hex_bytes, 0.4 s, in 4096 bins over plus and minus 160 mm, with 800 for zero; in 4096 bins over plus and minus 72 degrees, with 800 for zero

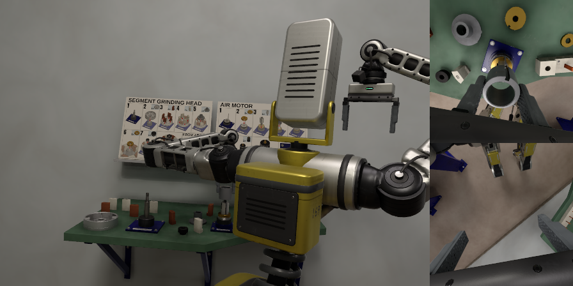R 431 -7 884, 0 100 0, -81 0 59, 110. L 57 263 1209, 0 100 0, 100 0 3, 49. Base. Camera 418, 0 7 100, 100 -5 0

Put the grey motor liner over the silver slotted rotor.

8008008008008008000007FF7FE840800800800A47800800800
